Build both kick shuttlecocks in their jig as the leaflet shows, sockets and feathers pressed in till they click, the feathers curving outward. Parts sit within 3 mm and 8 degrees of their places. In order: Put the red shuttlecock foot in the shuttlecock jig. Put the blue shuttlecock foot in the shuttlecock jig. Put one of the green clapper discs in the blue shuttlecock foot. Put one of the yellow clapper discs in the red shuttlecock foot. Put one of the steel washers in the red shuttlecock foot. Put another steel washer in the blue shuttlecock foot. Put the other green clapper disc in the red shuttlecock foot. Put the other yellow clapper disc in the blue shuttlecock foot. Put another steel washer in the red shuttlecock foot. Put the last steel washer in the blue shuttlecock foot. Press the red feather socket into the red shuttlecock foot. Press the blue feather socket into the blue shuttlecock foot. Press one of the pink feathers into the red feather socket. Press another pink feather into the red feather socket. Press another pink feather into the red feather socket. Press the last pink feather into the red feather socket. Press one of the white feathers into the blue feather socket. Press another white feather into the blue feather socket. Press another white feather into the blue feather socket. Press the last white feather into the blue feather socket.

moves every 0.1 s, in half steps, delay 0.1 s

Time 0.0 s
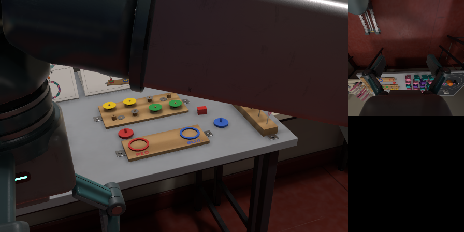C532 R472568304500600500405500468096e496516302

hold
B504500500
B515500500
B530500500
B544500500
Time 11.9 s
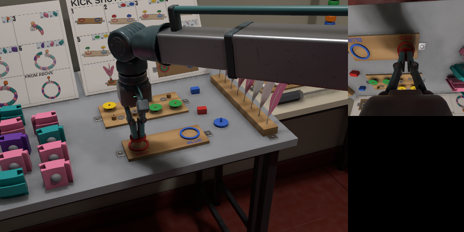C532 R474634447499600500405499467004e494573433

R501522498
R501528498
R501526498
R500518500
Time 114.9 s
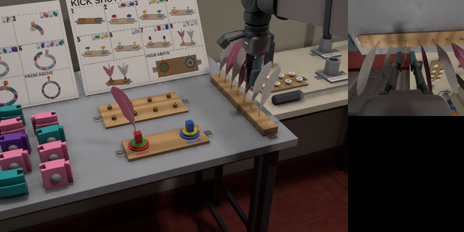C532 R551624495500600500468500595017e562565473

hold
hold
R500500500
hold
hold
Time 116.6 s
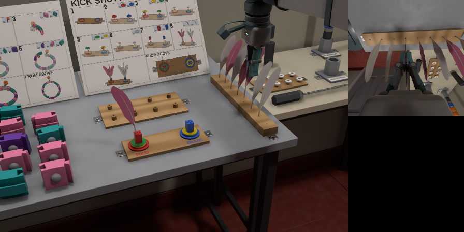C532 R550618495500600500467500595000e562559473

R447480476501478498500
R420476462501460498500
R394476448501440498500
R376480437503426499500
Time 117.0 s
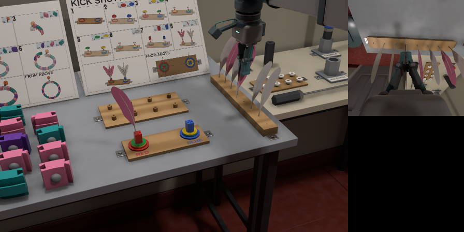C532 R542615491501600500455500590000e556557470

R368484432502416501500
R366484431502412501500
R364486430500412500500
R364488430501412498500
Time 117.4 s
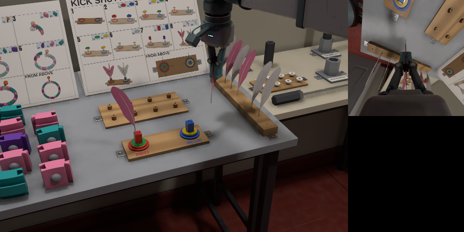C532 R522612481501600502421500561000e538555461

R362492429503412499500
R364494430502410501500
R364494430502410501500
R364496428502412501500
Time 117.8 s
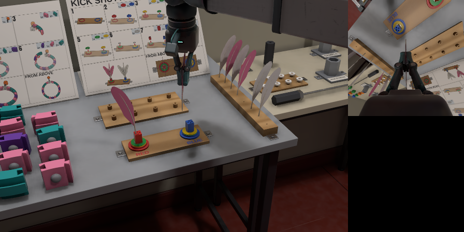C532 R500611470501600503401500517000e519553451

R371498429502422501500
R383502431500434500500
R406508437499454502500
R428514446
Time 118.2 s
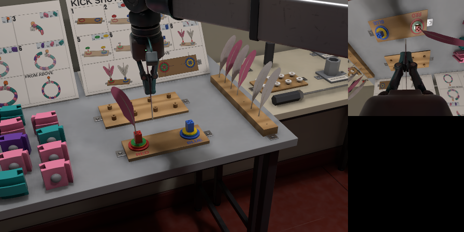C532 R480611459499600504403500475000e502553441

R454516462499488502500
R475514476
R487508489
hold
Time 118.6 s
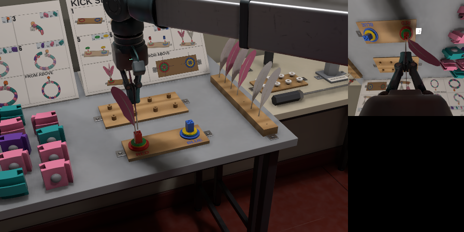C532 R472613452498600504406500467000e493555435

hold
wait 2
R502502501
R502504501500502500500
R502510501
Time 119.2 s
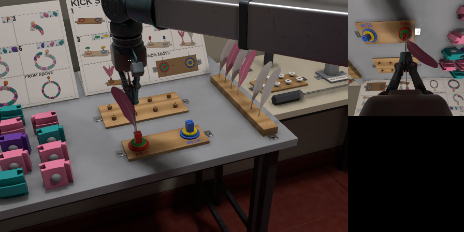C532 R472613452498600504406499467000e493555435

R502514501
R502522501
R500526500
R500524500
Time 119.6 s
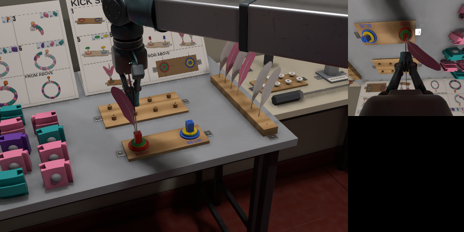C532 R472616452498600504405499468000e493558435

R500520500
hold
hold
R500506500
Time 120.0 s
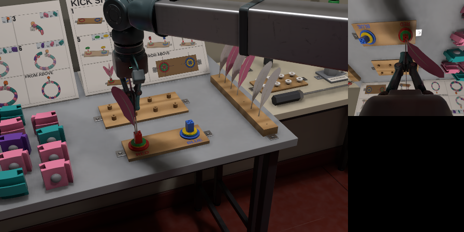C532 R472618452498600503405499468000e493559436

R500502500
R500500500
hold
hold
R500500500500498500511
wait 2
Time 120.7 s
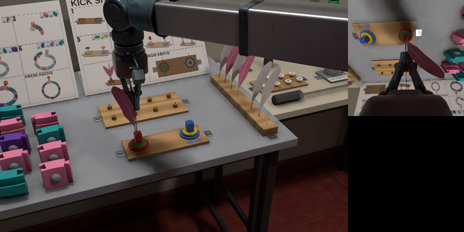C532 R472618452498600503405499467004e493559436

hold
hold
hold
R497500507
R493500519
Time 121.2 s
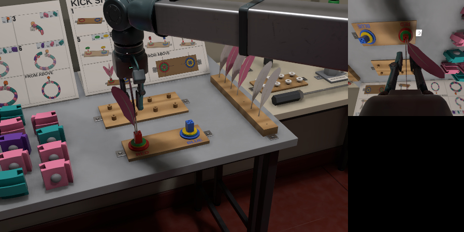C532 R472618452498600503406499467017e493559436

R485500539
R479500563
R476500583500496500500
R480500599500488500500
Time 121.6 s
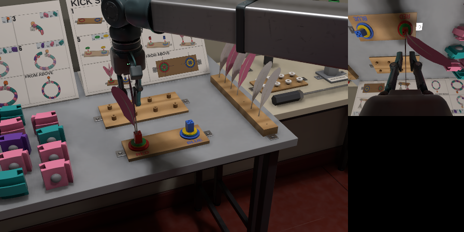C532 R470617459498600503406499467017e491559440

R496500614500470500500
R515500627501448498500
R544502627501428498500
R571504612501416498500
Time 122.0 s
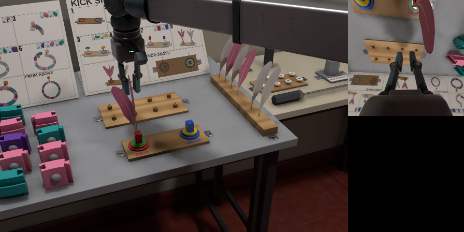C532 R471618479498600503416500446017e490559461

R602508587498410499500
R629510561498408499500
R647512542499408497500
R655512532501406498500
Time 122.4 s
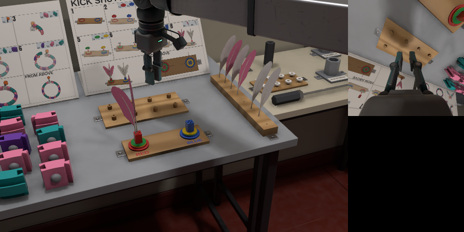C532 R486619491498600501446499416017e501560471

R656512528501406498500
R656512528501406498500
R656512528501410496500
R653514529501416496500
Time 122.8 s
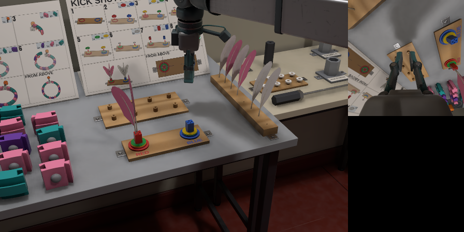C532 R510621495498600500494500400017e523562475

R645514530501432496500
R631514532501452498500
R616512532501472498500
R601510531
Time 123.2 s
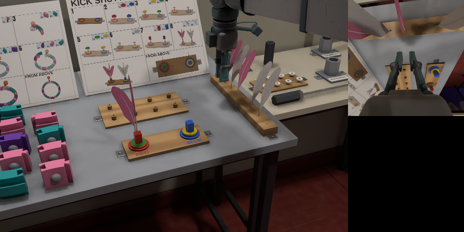C532 R535623501499600500531500405017e548564479

R584508527
R561506520
R538504512
hold
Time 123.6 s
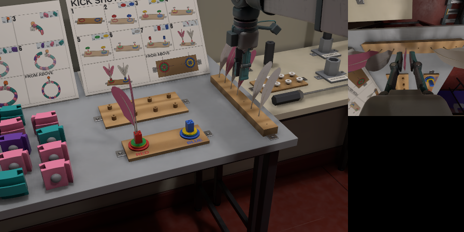C532 R546624504500600500533500405017e557565482

hold
R502500501
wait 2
R500500500500500500483
hold
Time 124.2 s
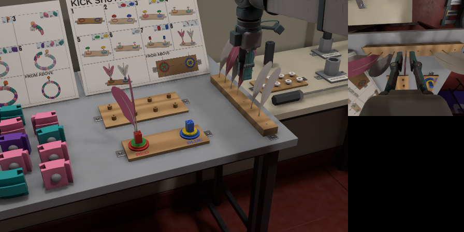C532 R547624505500600500533500405017e558565482

hold
hold
hold
hold
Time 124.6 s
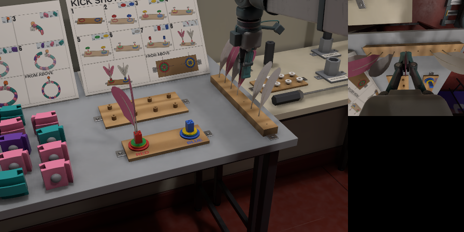C532 R547624505500600500533500405000e558565482

R500488500
R500466500
R500456500
R500466500
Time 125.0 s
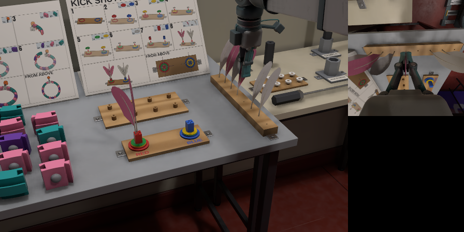C532 R547622505500600500533500405000e558561482

R500482500
hold
hold
hold
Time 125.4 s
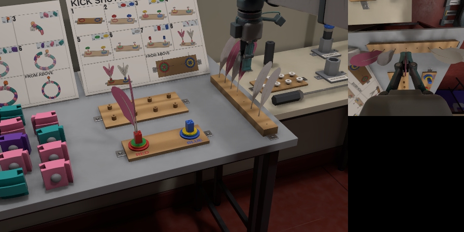C532 R547618505500600500533500405000e558559482

R489494496500502500500
R475486486500506500500
R449476466498520499500
R427470445498536499500
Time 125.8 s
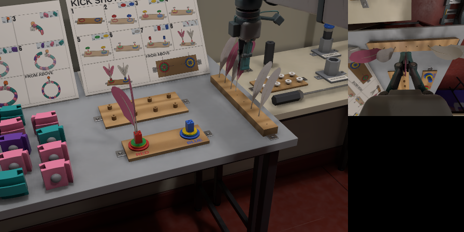C532 R545617504500600500531500405000e557559482

R405470422498552499500
R394472407501566498500
R386472398501572498500
R385472395501576498500
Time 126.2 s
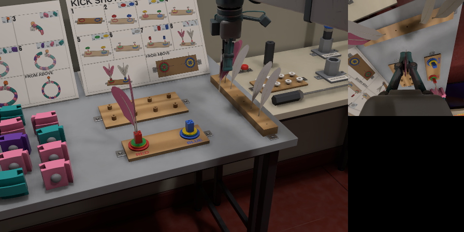C532 R528612490501600500498500400000e541554469

R383474395498578499500
R383480395498578499500
R383488395498578499500
R383496395498578499500
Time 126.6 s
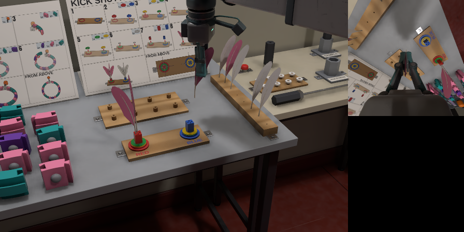C532 R510608473502600499457500410000e525551455

R381500394498580499500
R381504394498580499500
R381506394498578499500
R385510395498576499500
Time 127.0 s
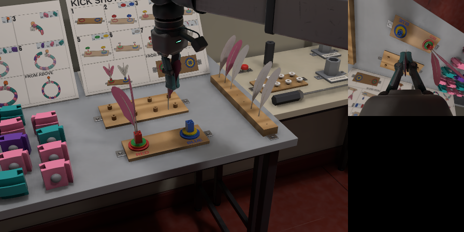C532 R491609457502600498423500436000e509551441

R400516407497568501500
R417522424497556501500
R445522452497536501500
R471520474
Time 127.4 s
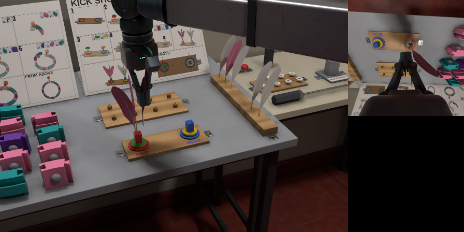C532 R477611444501600497407500464000e496554431

R489514489
hold
R500502500500502500500
R500500500
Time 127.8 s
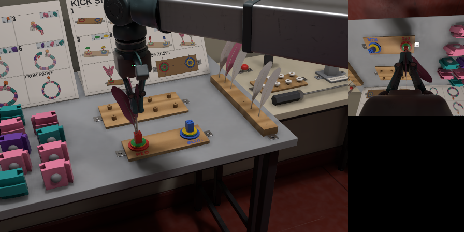C532 R476613442501600496406500467000e495555430

hold
hold
R500502500
R500504500
R500510500
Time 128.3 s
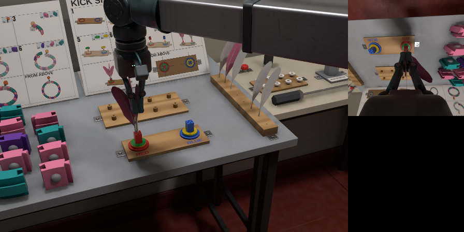C532 R476613442501600496405500468000e495555430

R500516500
R500522500
R500524500
R500524500
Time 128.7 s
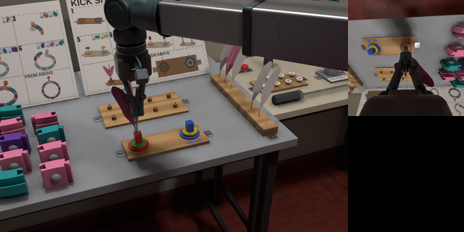C532 R476616442501600496405500468000e495558430

R500518500
R500512500
hold
R500504500
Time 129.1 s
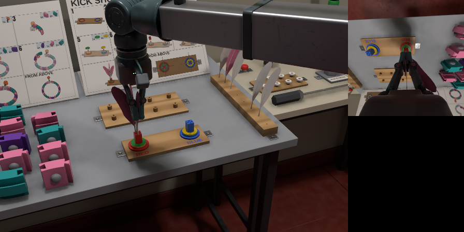C532 R476618442501600497405500467000e495559430

R500500500
R500498500
hold
hold
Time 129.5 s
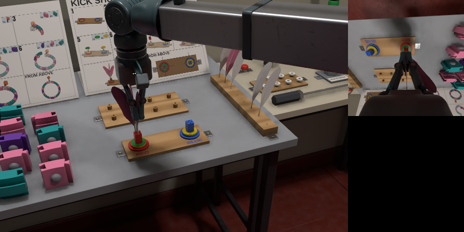C532 R476618442501600496405500468000e495559430

R500498500500500500511
hold
hold
R500500500
hold
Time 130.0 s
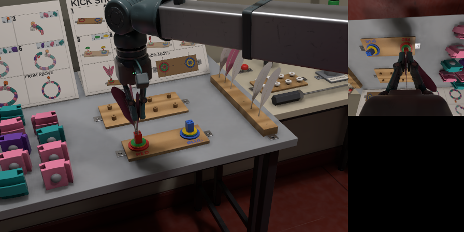C532 R476617442501600496405500468016e495559430

hold
R500494500
R501482498
R501462496
R502440494
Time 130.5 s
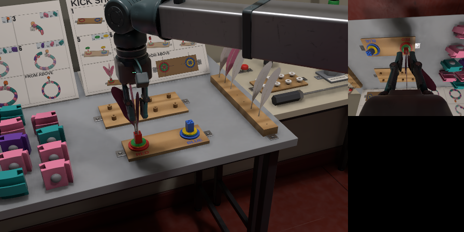C532 R476616442501600496405500467017e495557430

R503420493
R503408491
R505408498500496500500
R507418511500490500500
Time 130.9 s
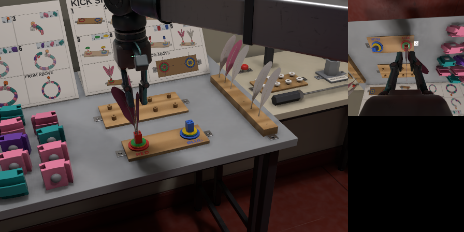C532 R476604441501600496405500467017e496545428

R509444540500478500500
R512476577500462500500
R522506608502446501500
R534526626502436501500
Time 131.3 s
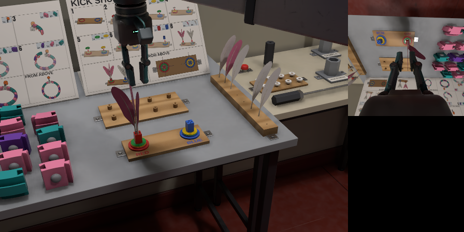C532 R478595448501600497411500455017e497540437

R553538628502432501500
R567544625502430501500
R579548621502428501500
R583548621502428501500
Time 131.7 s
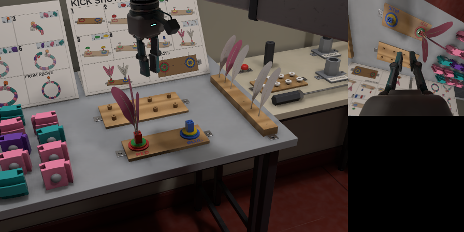C532 R486601468502600498433500426017e504545454

R586548619502428501500
R586550617502428501500
R586550617501428503500
R586548617501428503500
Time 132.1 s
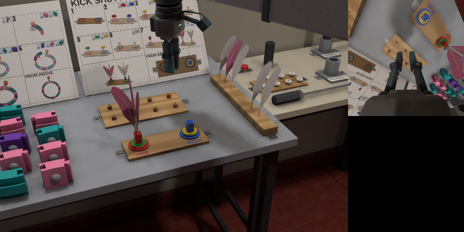C532 R497608484502600499462500408017e513550466

R588550618501428503500
R586550617502428501500
R588548614502432501500
R589544606502438501500
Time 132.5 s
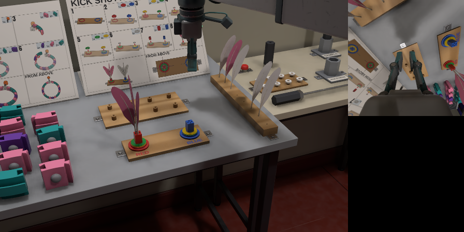C532 R513617505500600500505500400017e528559487

R592538592500450500500
R595528572500466500500
R593518554
R590512540
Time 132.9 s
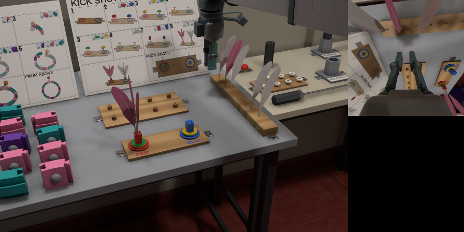C532 R527623520500600500531500405017e541564499

R576510530
R556508521
R536506513
hold
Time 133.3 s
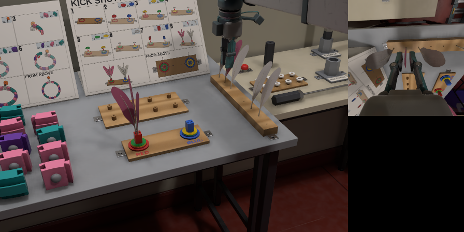C532 R539624524500600500533500405017e550565502

R508500501
hold
hold
R500500500
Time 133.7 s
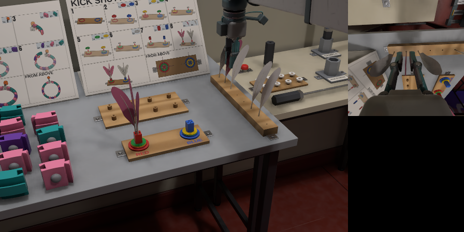C532 R541624525500600500532500405017e551565502

R500500500500500500483
hold
hold
hold
hold
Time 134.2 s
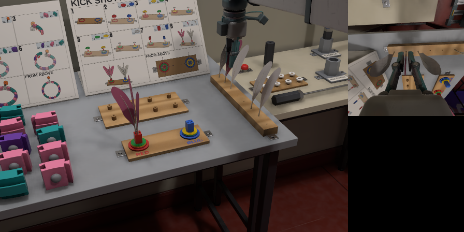C532 R540624525500600500532500405001e551565502

hold
hold
hold
R500496500
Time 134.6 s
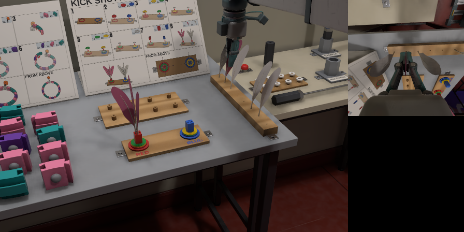C532 R540624525500600500532500405000e551565502

R500478500
R500458500
R500458500
hold
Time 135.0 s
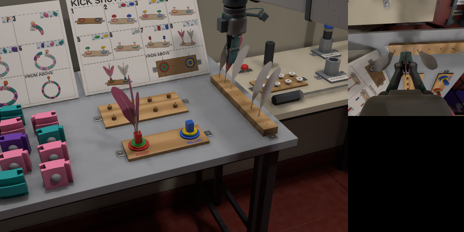C532 R540620525500600500532500405000e551561502

hold
hold
hold
R491494497
R479488488
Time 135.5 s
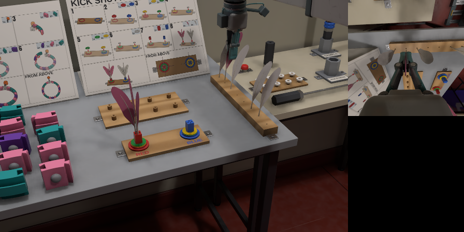C532 R540618525500600500532500405000e551560502

R459480466
R443476440
R428478413
R419482395501500498500
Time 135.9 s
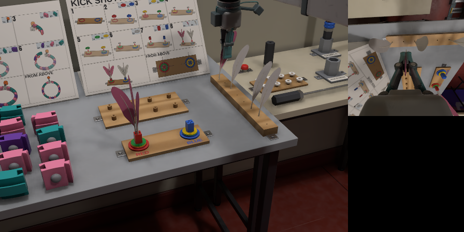C532 R533615517500600500532500405000e544557495

R415484383
R415486379
R416486377501500498500
R415488379
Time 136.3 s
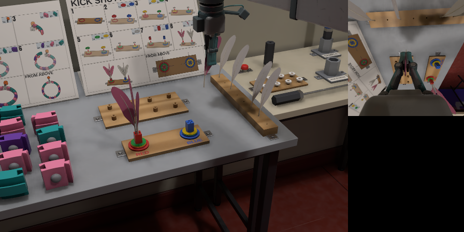C532 R519612499501600501532500405000e532554478

R415490379
R415492379
R414494376501498498500
R414494376
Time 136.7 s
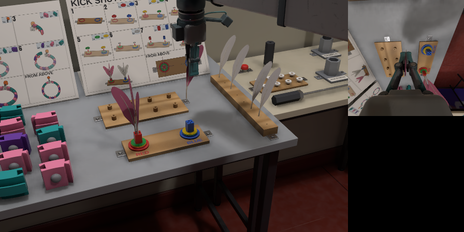C532 R507611482502600501533500405000e524553464

R414496376
R413496378
R414500387498500499500
R415502400
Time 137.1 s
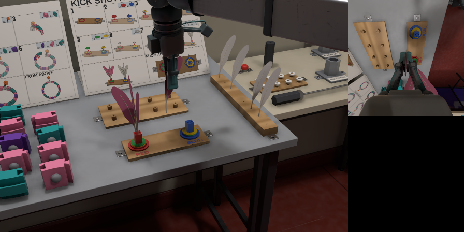C532 R494610462503600502533501406000e512553446

R422508424
R434514448
R454516470500500500500
R470514484
